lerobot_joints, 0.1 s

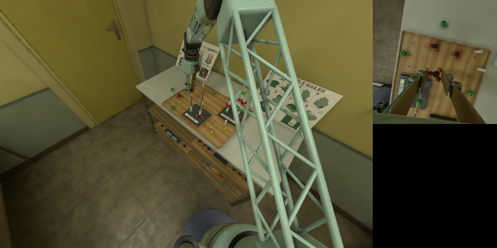R joints -36 55 74 0 51 -40, 805 557 130, 1 1 -100, 97 -26 0, 45. Torso joints 163. Base. Camera 47 241 784, 54 25 -80, 42 -91 0
{"j1.pos": -35.6, "j2.pos": 54.8, "j3.pos": 74.1, "j4.pos": 0.2, "j5.pos": 50.6, "j6.pos": -39.6, "grip.pos": 26, "t1.pos": 163.4, "forward.pos": 0.0, "left.pos": 0.0, "turn_left.pos": 0.0}

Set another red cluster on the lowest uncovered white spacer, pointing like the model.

{"j1.pos": -36.0, "j2.pos": 51.1, "j3.pos": 75.9, "j4.pos": -0.2, "j5.pos": 53.1, "j6.pos": -46.5, "grip.pos": 24, "t1.pos": 163.4, "forward.pos": -0.1, "left.pos": 0.0, "turn_left.pos": 0.0}
